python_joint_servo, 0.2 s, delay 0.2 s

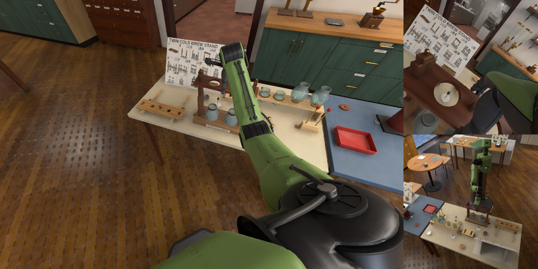R joints 47 25 78 -93 28, 651 -407 243, 2 -1 -100, 75 -66 2, 83, tips 18 0 124, 22 104 125, 5 93 126, -10 40 66. Torso joints 667. Base. Head -25 52. Camera 118 -32 685, 56 -26 -79, -42 -91 0
arm.servo_j([0.819, 0.432, 1.368, -1.625, 0.496])
arm.gripper.move(0.083)
arm.move_thumb(0.018, 0.000, 0.124)
arm.move_index(0.022, 0.104, 0.125)
arm.move_middle(0.005, 0.093, 0.126)
arm.move_ring(-0.010, 0.040, 0.066)
torso.move(0.667)
base.move(0.000, 0.000, 0.000)
head.move(-0.437, 0.909)

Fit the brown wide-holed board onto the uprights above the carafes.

arm.servo_j([0.744, 0.423, 1.337, -1.526, 0.529])
arm.gripper.move(0.068)
arm.move_thumb(0.017, 0.016, 0.125)
arm.move_index(0.021, 0.105, 0.124)
arm.move_middle(0.005, 0.077, 0.124)
